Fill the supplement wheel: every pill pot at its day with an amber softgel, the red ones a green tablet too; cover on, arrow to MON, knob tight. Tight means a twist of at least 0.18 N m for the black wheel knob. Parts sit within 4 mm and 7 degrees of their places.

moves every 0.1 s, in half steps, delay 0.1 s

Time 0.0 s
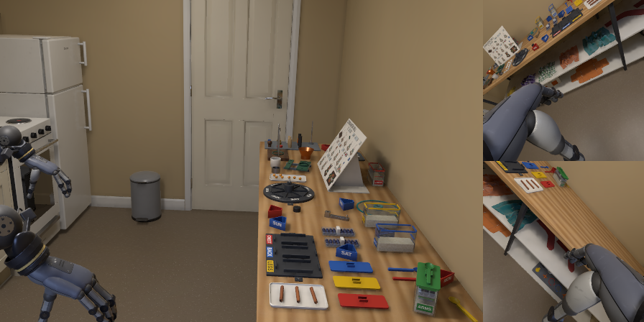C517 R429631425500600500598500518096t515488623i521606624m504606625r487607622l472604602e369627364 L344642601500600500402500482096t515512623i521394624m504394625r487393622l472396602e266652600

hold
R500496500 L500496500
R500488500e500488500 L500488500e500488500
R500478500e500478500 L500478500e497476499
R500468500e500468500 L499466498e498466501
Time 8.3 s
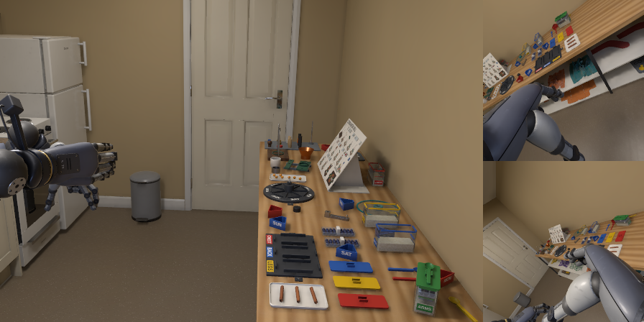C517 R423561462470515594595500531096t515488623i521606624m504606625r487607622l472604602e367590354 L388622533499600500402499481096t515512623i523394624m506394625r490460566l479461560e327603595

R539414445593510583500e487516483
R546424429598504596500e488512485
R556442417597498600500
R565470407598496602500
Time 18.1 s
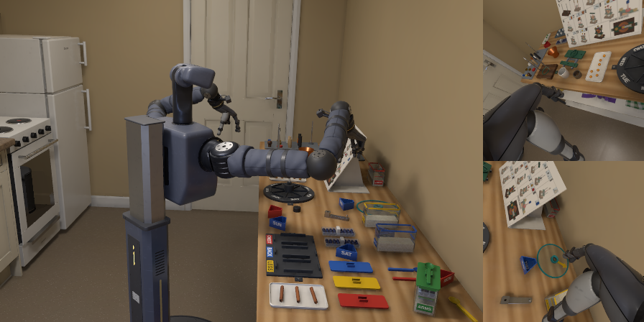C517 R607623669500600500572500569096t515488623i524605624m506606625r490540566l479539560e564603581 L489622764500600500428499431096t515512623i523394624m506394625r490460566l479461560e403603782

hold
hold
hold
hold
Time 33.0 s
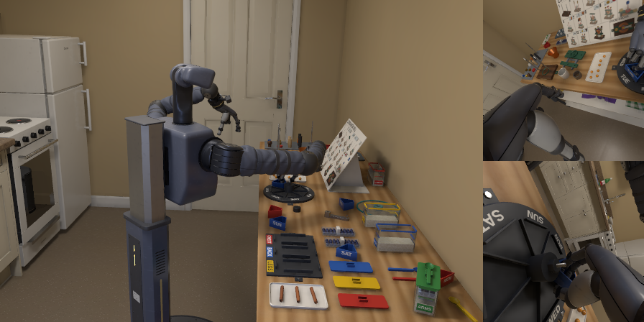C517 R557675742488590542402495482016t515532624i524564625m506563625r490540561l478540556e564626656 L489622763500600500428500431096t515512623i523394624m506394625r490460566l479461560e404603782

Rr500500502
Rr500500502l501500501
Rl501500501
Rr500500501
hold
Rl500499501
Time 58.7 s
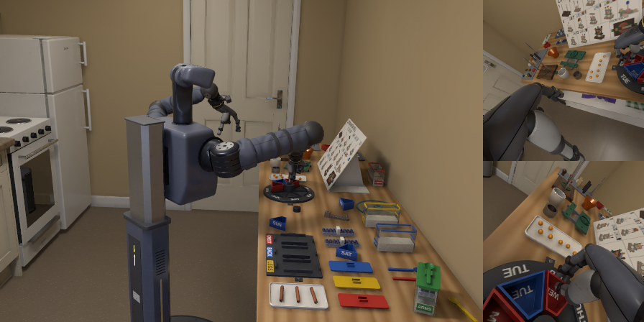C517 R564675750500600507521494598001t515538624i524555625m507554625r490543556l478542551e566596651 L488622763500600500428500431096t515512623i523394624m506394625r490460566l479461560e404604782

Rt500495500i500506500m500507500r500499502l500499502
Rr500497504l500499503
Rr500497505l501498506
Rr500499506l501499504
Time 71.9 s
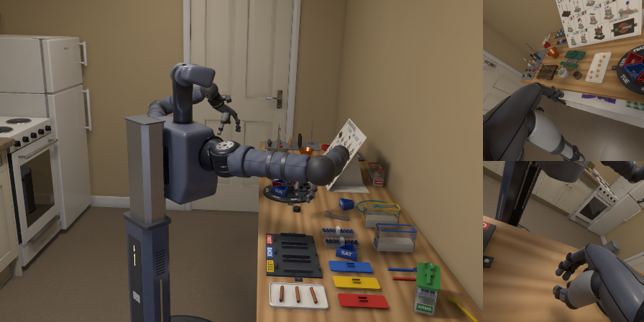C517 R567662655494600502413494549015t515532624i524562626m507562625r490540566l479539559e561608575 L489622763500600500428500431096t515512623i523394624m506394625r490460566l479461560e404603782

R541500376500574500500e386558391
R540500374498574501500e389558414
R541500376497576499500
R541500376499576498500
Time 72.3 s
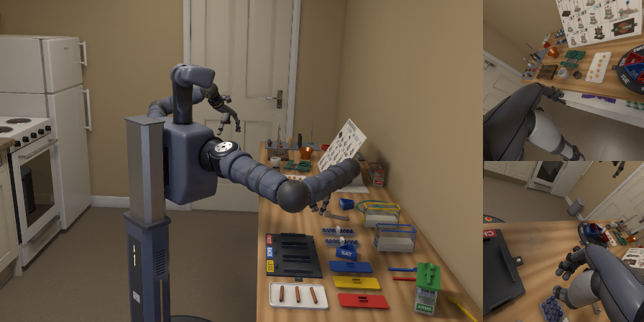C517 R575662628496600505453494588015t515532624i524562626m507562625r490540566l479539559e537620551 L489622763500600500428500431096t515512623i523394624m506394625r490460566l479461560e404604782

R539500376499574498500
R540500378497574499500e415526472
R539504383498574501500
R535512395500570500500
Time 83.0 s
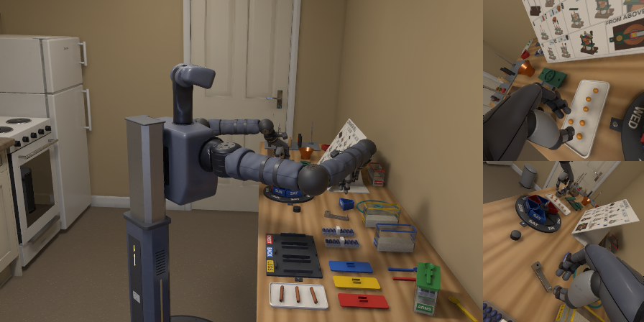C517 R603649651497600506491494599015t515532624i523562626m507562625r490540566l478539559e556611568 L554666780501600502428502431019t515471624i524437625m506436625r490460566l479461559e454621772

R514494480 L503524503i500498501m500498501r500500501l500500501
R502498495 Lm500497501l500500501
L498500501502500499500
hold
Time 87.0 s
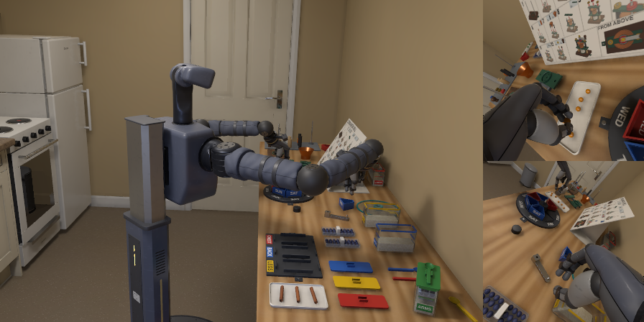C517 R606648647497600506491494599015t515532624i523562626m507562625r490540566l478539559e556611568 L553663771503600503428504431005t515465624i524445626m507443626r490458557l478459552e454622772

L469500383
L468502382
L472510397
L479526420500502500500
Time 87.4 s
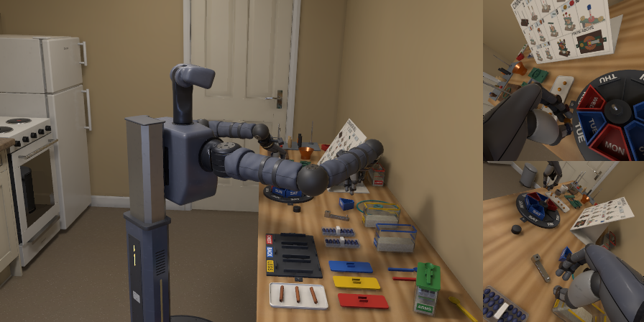C517 R606648647497600506491494599015t515532624i523562626m507562625r490540566l478539559e556611568 L546663746502600503427504432005t515465624i524445626m507444626r490458557l478459552e457622770

L486538452e511516489
L495540481
L499530498
L500516500498500501500
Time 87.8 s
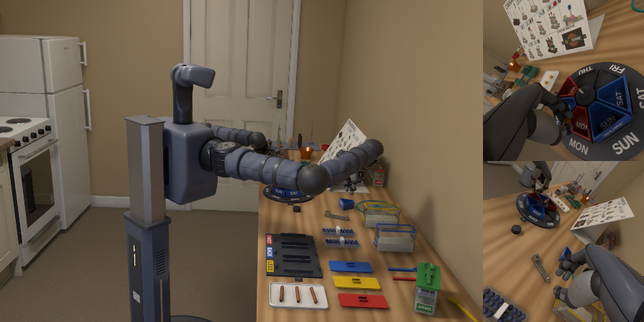C517 R606647647497600506491494599015t515532624i523562626m507562625r490540566l478539559e556611568 L543669735503600503427504432005t515465624i524445626m507444626r490458557l478459552e460626768

L500504500
hold
hold
Lt501496499i500502499m499503499
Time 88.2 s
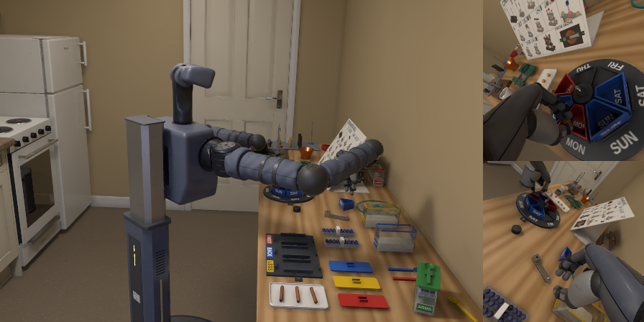C517 R606648647497600506491494599015t515532624i523562626m507562625r490540566l478539559e556611568 L543671735502600502427503432005t515464624i524445626m507443626r490458557l478459552e460627767

L500498500t501500500i500501500m500501500
Lt500502500i500498500m500498500
L500498500t500503500i500497500m501497500
Lt500503500i500496500m500496500
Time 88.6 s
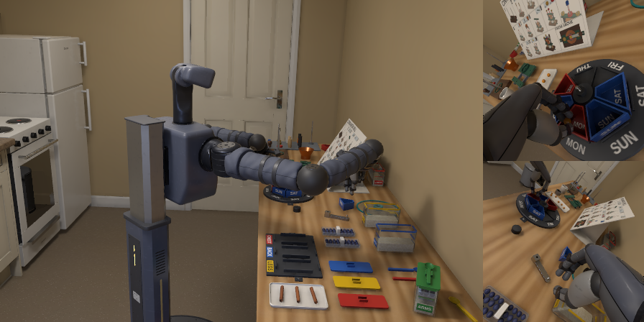C517 R606648647497600506491494599015t515532624i523562626m507562625r490540566l478539559e556611568 L543671735502600502427503432008t515466625i524445626m507443626r490458557l478459552e460627767

Lt500505500i500492500m500494500r500500502l500500502
Lt500503500r500500503l500500503
Lr500501504l500500503
Lr500500504l501502504
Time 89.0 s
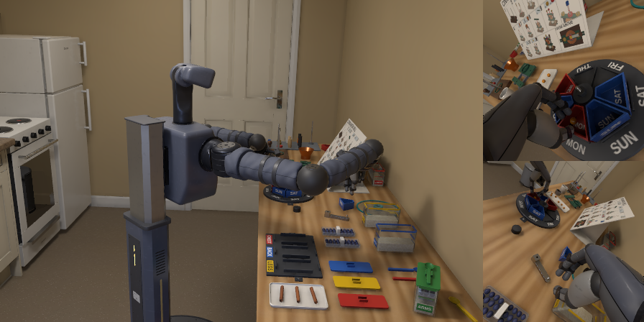C517 R606648647497600506491494599015t515532624i523562626m507562625r490540566l478539559e556611568 L543671735502600502427503432019t515470624i524437626m507437626r490458559l478459554e460627767

L498496501r500500502
L500480504r500500502l500500502
L500462513r500500502l500500502
L505460543
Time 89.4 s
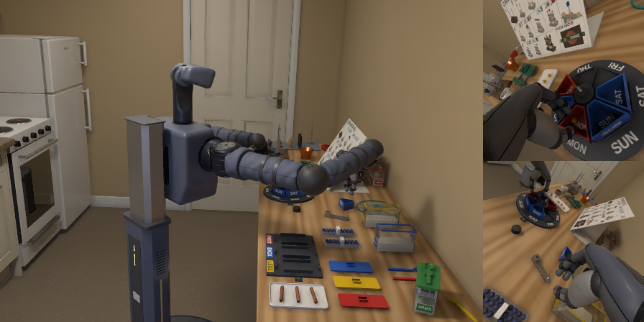C517 R606648647497600506491494599015t515532624i523562626m507562625r490540566l478539559e556611568 L543669735502600502427503432020t515471624i524436626m507436626r490458563l479460558e460626768

L507466576r500501501
L510480601r500501501
L511494614e463490522
L511500615r500501501e467492519
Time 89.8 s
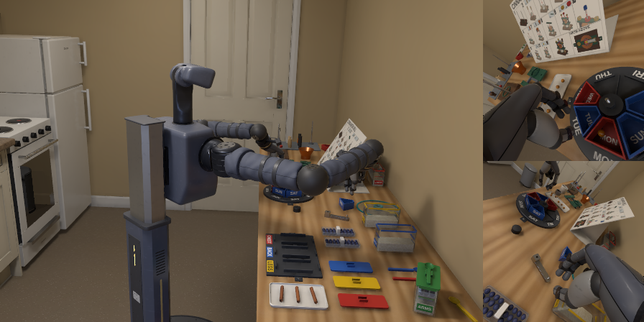C517 R606648647497600506491494599015t515532624i523562626m507562625r490540566l478539559e556611568 L545662749502600502427503432020t515471624i524436626m507436626r490459565l478461559e455623772

L511502614e471496515
L511514603e480502510
L508528584
L504536552
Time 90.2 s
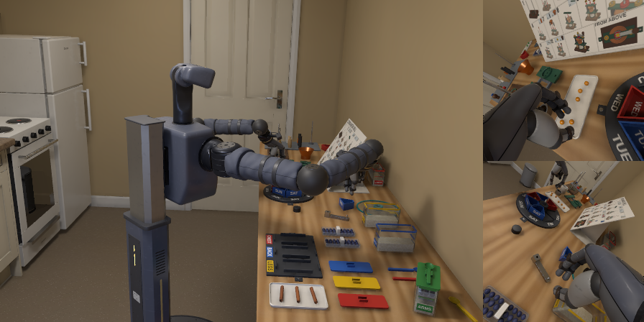C517 R606648647497600506491494599015t515532624i523562626m507562625r490540566l478539559e556611568 L547663774502600502426503432020t515471624i524436626m507436626r490460566l478461559e449622775

L501536521
L501522504
L499508498
hold
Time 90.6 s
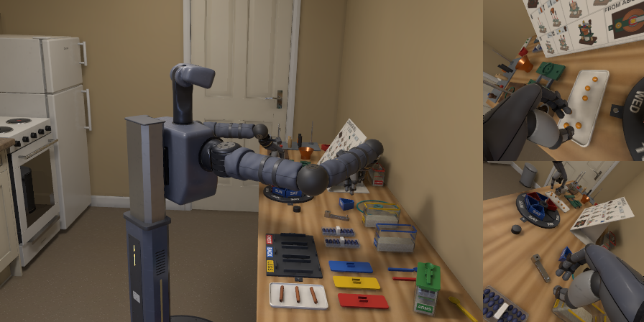C517 R606648647497600506491494599015t515532624i523562626m507562625r490540566l478539559e556611568 L548670781502600502427503432020t515471624i524436626m507436626r490460566l478461559e448625775

hold
L500522500502500499500
L500544500
L499552498
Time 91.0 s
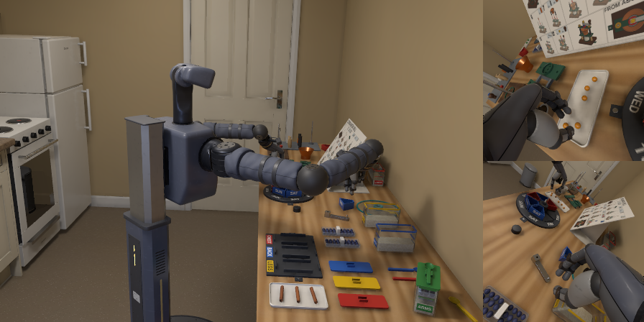C517 R606648647497600506491494599015t515532624i523562626m507562625r490540566l478539559e556611568 L548672780502600503427504432020t515471624i524436626m507436626r490460566l478461559e448626775

L500542500
L499526498
hold
hold
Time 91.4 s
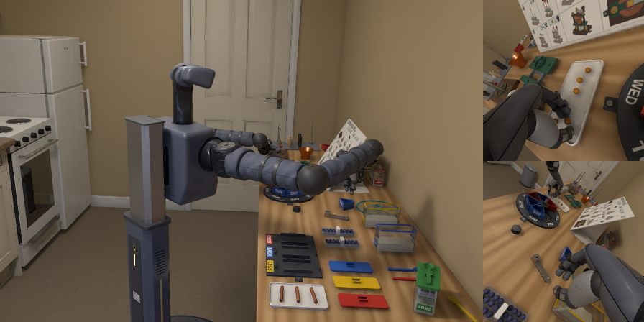C517 R606648647497600506491494599015t515532624i523562626m507562625r490540566l478539559e556611568 L548681780502600503427504432020t515471624i524436626m507436626r490460566l478461559e448630774

hold
Lt501496500i500505500m499506500
Lt501495500i500506500
Lt500495500i500506500m500507499
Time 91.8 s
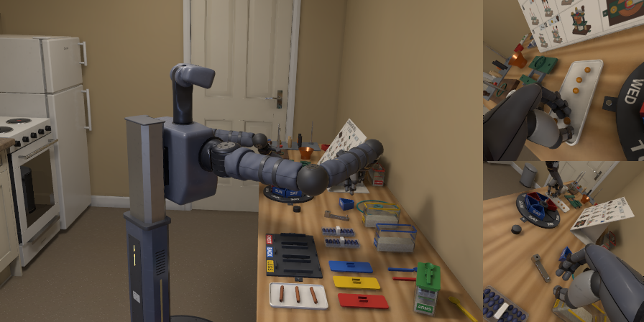C517 R606648647497600506491494599015t515532624i523562626m507562625r490540566l478539559e556611568 L548681780502600503427504432016t515469624i524438626m506439626r490460566l478461559e448630774

Lt500495500i500506500m500506499
Lt500496500i500506500m500506500
Lt500500499i499507500m500500499
Lt500496499i499502499m500502499
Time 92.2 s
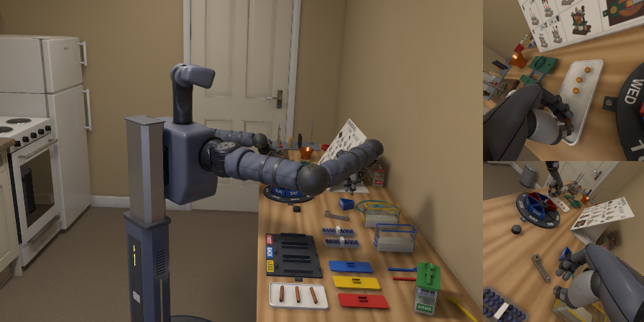C517 R606648647497600506491494599015t515532624i523562626m507562625r490540566l478539559e556611568 L548681780503600503427504432006t515466625i524445626m506444626r490460566l478461559e448630774

Lt500491497i499503498m500503498r500499498l501500498
Lt500492498i499500498m500503499r500500497
Lt500494498r500500497l501500497
Li499502499r500500497
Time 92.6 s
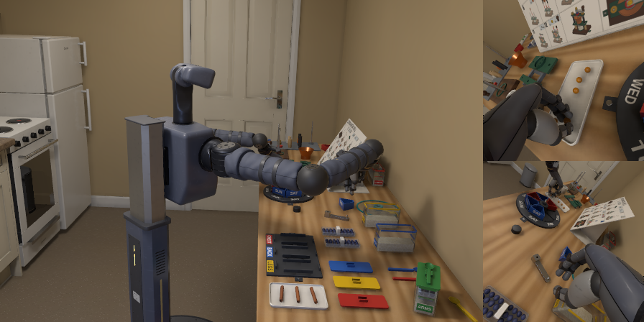C517 R606648647497600506491494599015t515532624i523562626m507562625r490540566l478539559e556611568 L548681780502600503427504432006t515465624i524445625m507444625r490460564l479461557e448630774

Lt500495499l500500498
hold
L500496500r500499498l500499498
L500478500
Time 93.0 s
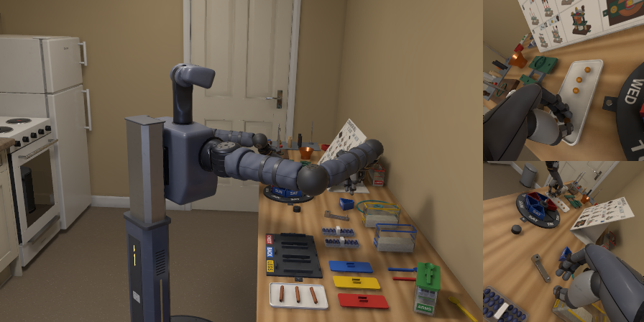C517 R606648647497600506491494599015t515532624i523562626m507562625r490540566l478539559e556611568 L548681780502600503427504432006t515465624i524445625m507444625r490460561l479460555e448630774

L500454500e500470506
L501424491
L501410474
L501434435500502500500
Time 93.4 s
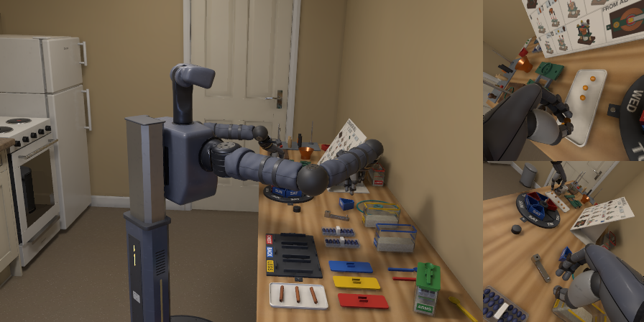C517 R606648647497600506491494599015t515532624i523562626m507562625r490540566l478539559e556611568 L548669779503600503427504432006t515465624i524444625m507444625r490459560l479459554e448625775

L504470398
L506492378t499494498e536494482
L506500380498500501500m499504498r499499499
L504514402t499493498i500503499l500500499
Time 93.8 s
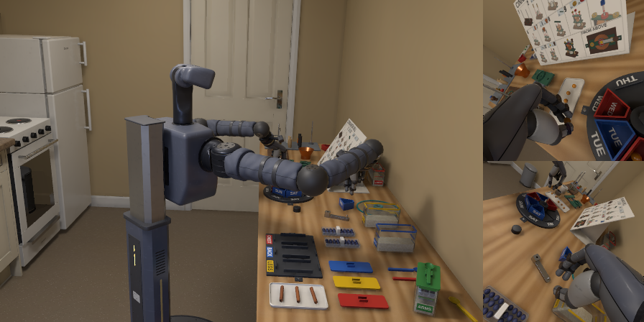C517 R606648647497600506491494599015t515532624i523562626m507562625r490540566l478539559e556612568 L549662757503600503426504433006t515465624i524444625m507444625r490459560l479459554e453622772

L502530431r500499498
L500540466m500504498
L500538489
L500524500l500499499
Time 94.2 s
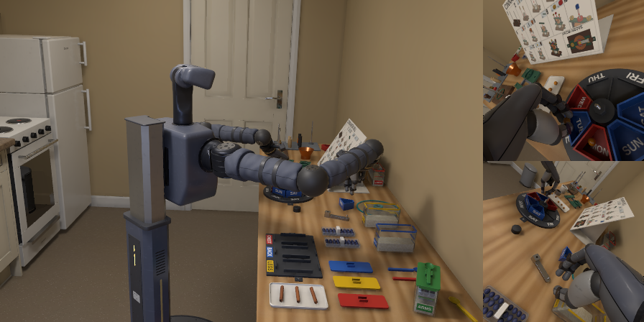C517 R606647647497600506491494599015t515532624i523562626m507562625r490540566l478539559e556612568 L549669744503600502426504433005t515464624i524445625m506444625r490458558l478459553e460625768

hold
hold
hold
Lt500497499i500501500m500502499
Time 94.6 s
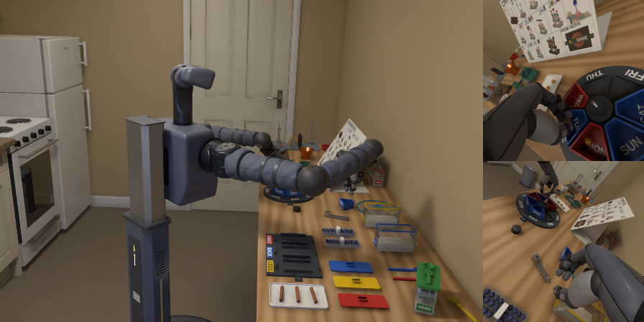C517 R606648647497600506491494599015t515532624i523562626m507562625r490540566l478539559e556612568 L549671744503600502426503433005t515464624i524445625m506444625r490458558l478458552e459627768

L500498500t500499500i500501500m500501500
L500496500t500502500i500498500m500499500
Lt500503500i500497500m500497500
Lt500504500i500495500m500496500
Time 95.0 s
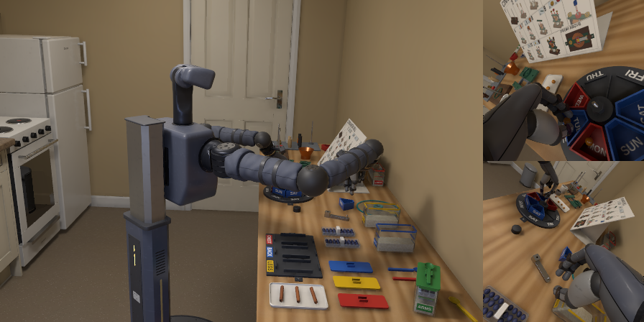C517 R606648647497600506491494599015t515532624i523562626m507562625r490540566l478539559e556612568 L549670744503600502426503433008t515466625i524444625m506443625r490458558l478458552e460626768

Lt500505500i500493500m500494500r500500502l500500501
Lt500503500m500495500r500500503l500502504
Lr500500504l500501503
Lr499500504l501502505
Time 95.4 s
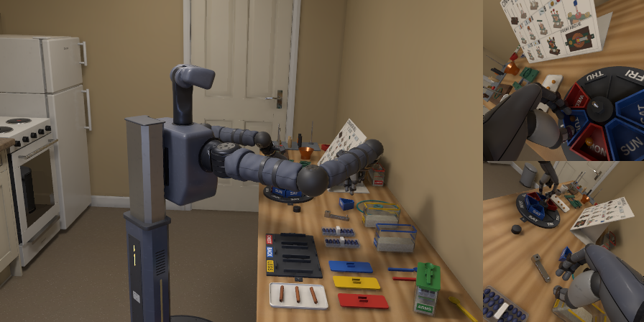C517 R606648647497600506491494599015t515532624i523562626m507562625r490540566l478539559e556612568 L549670744503600502426503433019t515470624i524437625m506437625r490458560l478460555e460626768

Li499499500r499500502l501501504
Lr500500502
L499496503r500500502
L502476506l500500501
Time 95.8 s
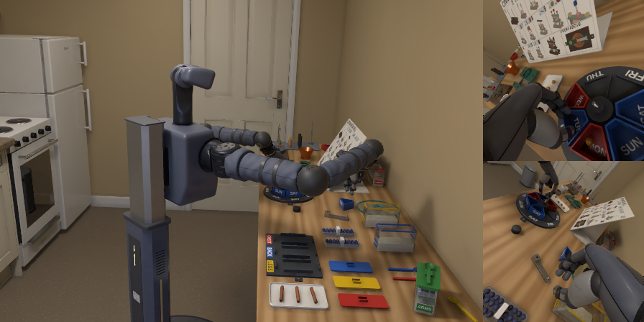C517 R606648647497600506491494599015t515532624i523562626m507562625r490540566l478539559e556612568 L549670744503600502426503433020t515471624i523436625m506436625r490458564l479461559e460626768

L508458516r500501501
L528460547e504472500
L549474584r500501501e507476497
L561488605r500501501e515486490
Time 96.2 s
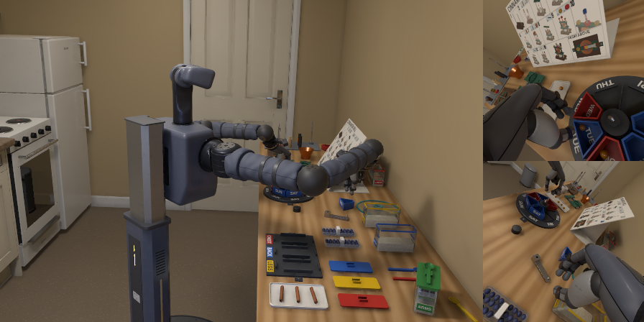C517 R606647647497600506491494599015t515532624i523562626m507562625r490540566l478539559e556611568 L554663752503600502426503433020t515471624i523436625m506436625r490459565l478461560e460623768

L563500611e523496483
L562510607e533496475
L554522593
L534534558
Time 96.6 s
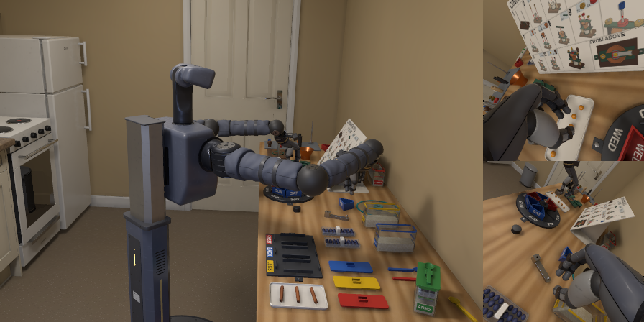C517 R606648647497600506491494599015t515532624i523562626m507562625r490540566l478539559e556611568 L567664775502600502426502433020t515471624i523436625m506436625r490460566l478461560e466620764

L514542525
L503530507
hold
hold
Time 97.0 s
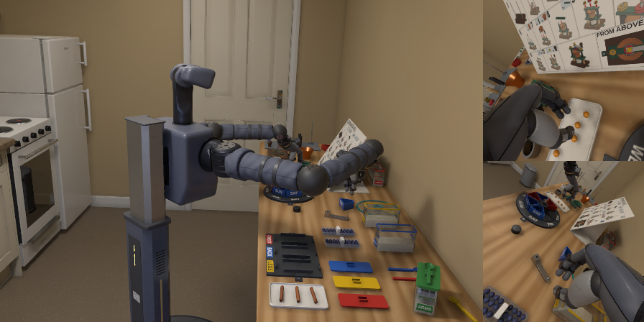C517 R606648647497600506491494599015t515532624i523562626m507562625r490540566l478539559e556611568 L570670780502600502426503433020t515471624i523436625m506436625r490460566l478461560e470623760

hold
L499522498502498499500
L502544499
L502552499
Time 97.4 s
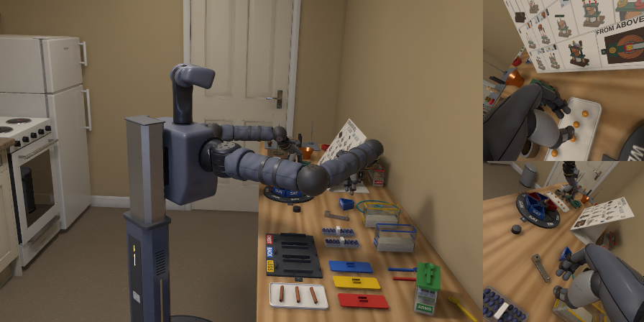C517 R606648647497600506491494599015t515532624i523562626m507562625r490540566l478539559e556611568 L570673780503600503426504432020t515471624i523436625m506436625r490460566l478461560e469624760

L500542500
L499524498
hold
L500500500
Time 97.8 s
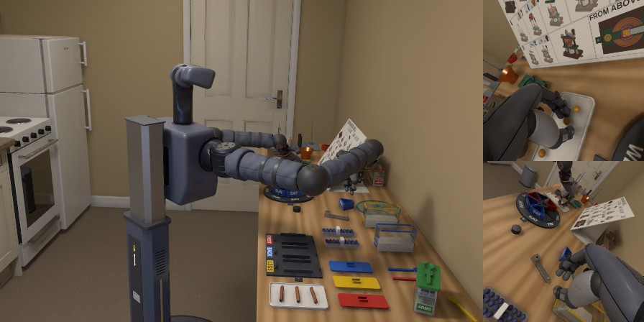C517 R606648647497600506491494599015t515532624i523562626m507562625r490540566l478539559e556611568 L570681780503600503426504432020t515471624i523436625m506436625r490460566l478461560e470629759

hold
Lt500495500i500504500m500504500
Li500505500m500505500
Lt500495500i500505500m500505500
Lt500495500i500506500m500505500
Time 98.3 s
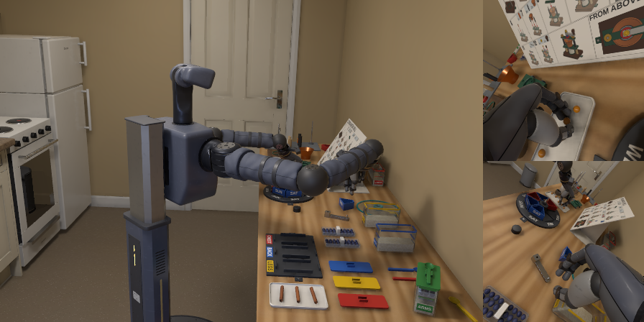C517 R606648647497600506491494599015t515532624i523562626m507562625r490540566l478539559e556611568 L570681780503600503427504432012t515467625i523439626m506440625r490460566l478461560e470629759

Lt500495500i500505500m500505500
Lt500500499i500506500m500501500
Lt500500499i500506499
Lt500494498i500502499m500504498
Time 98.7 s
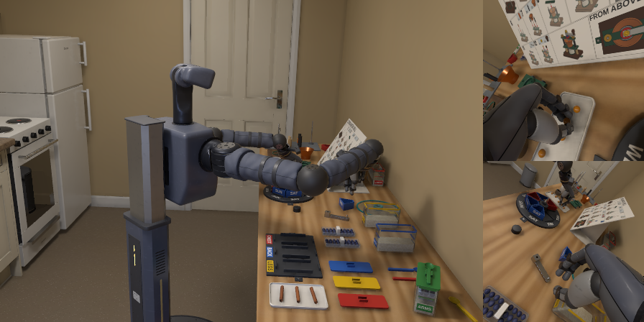C517 R606648647497600506491494599015t515532624i523562626m507562625r490540566l478539559e556611568 L570681780503600503427504432007t515466625i524445626m506442626r490460566l478461560e470629759

Lt500490498m500505498r500500497l501500498
Lt501491498
Lr500500497l501500497
Lt500494498i499502499r500500497
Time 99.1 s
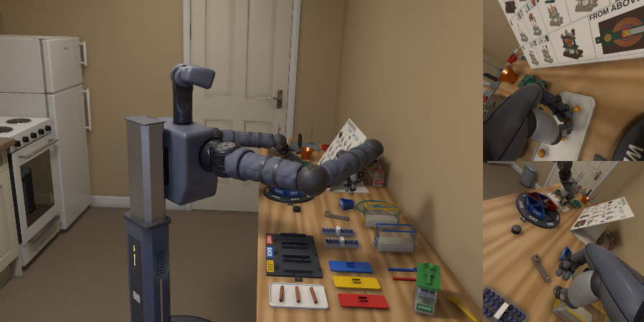C517 R606648647497600506491494599015t515532624i523562626m507562625r490540566l478539559e556611568 L570681780503600503427504432005t516464624i524445625m506442626r490460563l479461558e470629759

Ll500500498
hold
Lr500499498l500499498
L498496501t499493498
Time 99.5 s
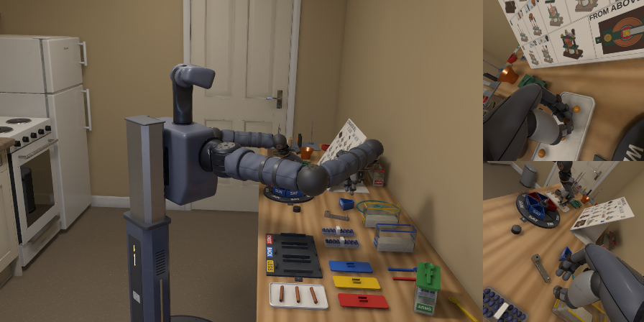C517 R606648647497600506491494599015t515532624i523562626m507562625r490540566l478539559e556611568 L570681780503600503427504432005t516464624i524445625m506443626r490460561l479461555e470629759

L500478500
L499454498r500499499l500499499
L498426490e493460511
L495412476e496452512
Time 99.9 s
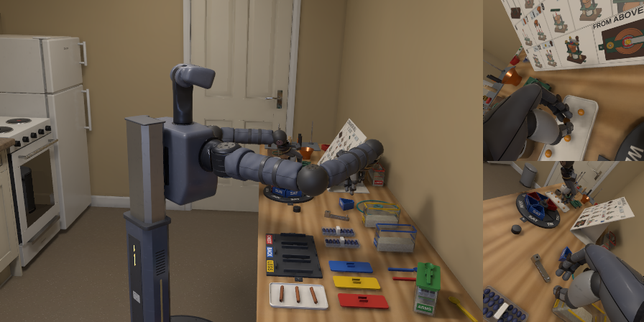C517 R606648647497600506491494599015t515532624i523562626m507562625r490540566l478539559e556611568 L570674780503600503427504432005t516464624i524445625m506442626r490459559l478459554e470627760

L490432440e495466510
L483468404m500505498
L481490386498502501500t499492498i500503499r500500499
L481502386m500506498l500500499
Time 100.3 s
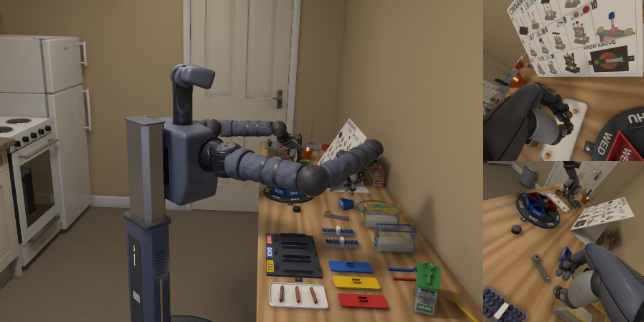C517 R606648647497600506491494599015t515532624i523562626m507562625r490540566l478539559e556612568 L568662765503600503426505432005t516464624i524445625m506442626r490458559l478459553e468620762

L486518405
L490532433r500499499
L494540466e507516491
L498538490e499510498
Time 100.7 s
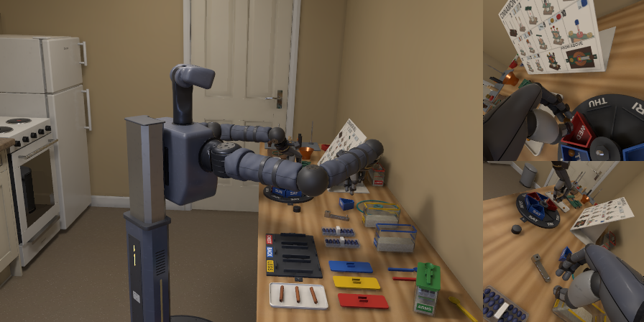C517 R606648647497600506491494599015t515532624i523562626m507562625r490540566l478539559e556611568 L565667746503600502426504433005t516464625i524446625m507442626r490458558l478459553e470623760

L501522502e499510498
Le498504501
hold
hold
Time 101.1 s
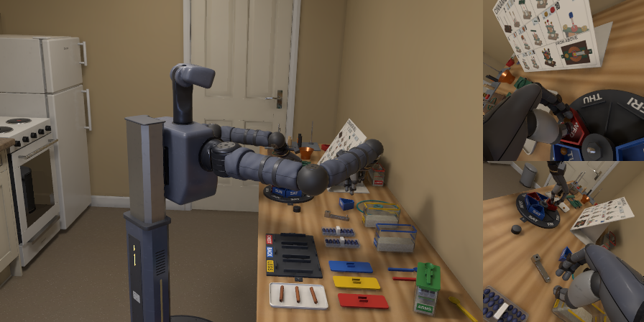C517 R606648647497600506491494599015t515532624i523562626m507562625r490540566l478539559e556611568 L565671746503600502426504433005t516464625i524446625m507442626r490457558l478459553e470625760

Lt500494499i499501500m500505498
L498498501t500498499m500502499
L498496501t500501500i500499500m500499500
L500496500t500502500i501498500m500498500
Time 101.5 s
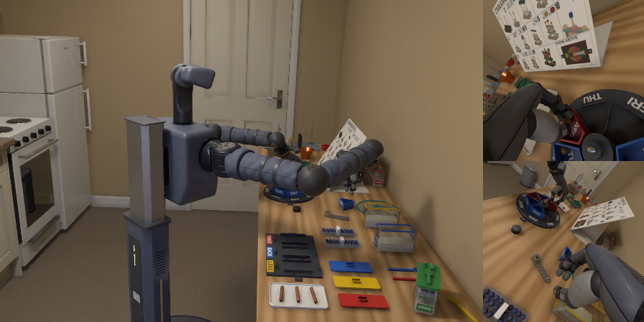C517 R606648647497600506491494599015t515532624i523562626m507562625r490540566l478539559e556611568 L565671746503600502426504433006t516465625i524445625m507442626r490457558l478459553e470624760

Lt500503500i501496500m500496500
Lt500504500i500495500m500496500
Lt500505500i500493500m500494500r500502503l501501502
Lt499503500m500497499r500502504l501502503
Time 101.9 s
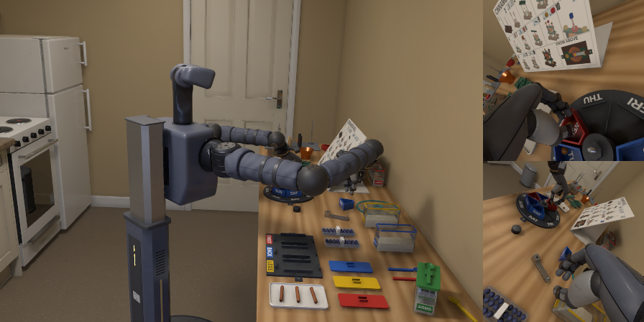C517 R606648647497600506491494599015t515532624i523562626m507562625r490540566l478539559e556611568 L565670746503600502426504433014t516468625i524441625m507438626r490458558l478459553e470624760

Li500496500r500500504l501502503
Lr500500504l500501504
Ll500500503
Li499500500l500499503
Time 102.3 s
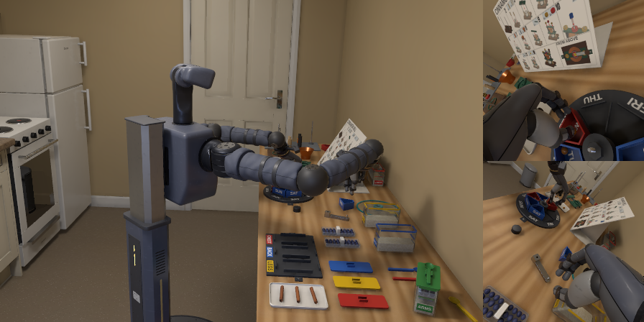C517 R606648647497600506491494599015t515532624i523562626m507562625r490540566l478539559e556611568 L565670746503600502426504433020t515470625i524436625m507436625r490459563l479461557e470624760

Lr500500502l500500502
L499490503
L500472504
L498460524r500501501
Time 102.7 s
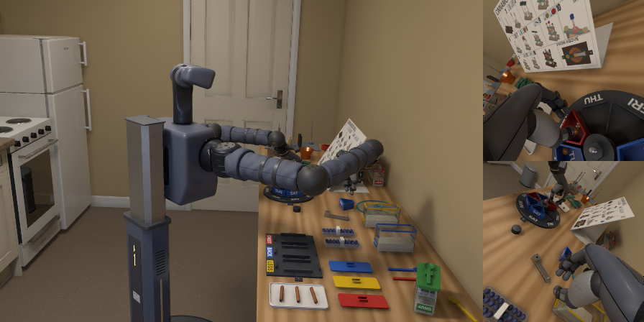C517 R606648647497600506491494599015t515532624i523562626m507562625r490540566l478539559e556611568 L565669746503600502426504433020t515471625i523436625m507436625r490459565l478461560e470624760

L497464559
L496476591
L497490610
L495504613
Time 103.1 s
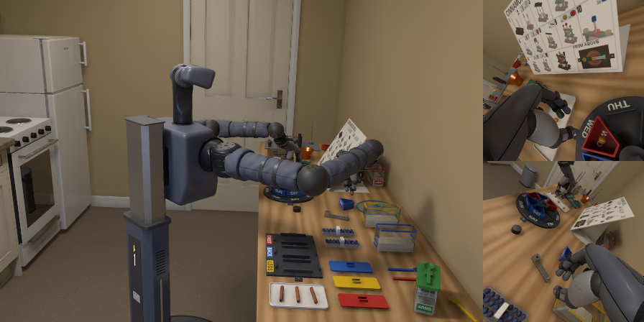C517 R606648647497600506491494599015t515532624i523562626m507562625r490540566l478539559e556611568 L564662761503600502426503433020t515471625i523436625m507436625r491460566l478461560e467621763

L496520602
L498532574e489510506
L499538537e494510502
L500532511
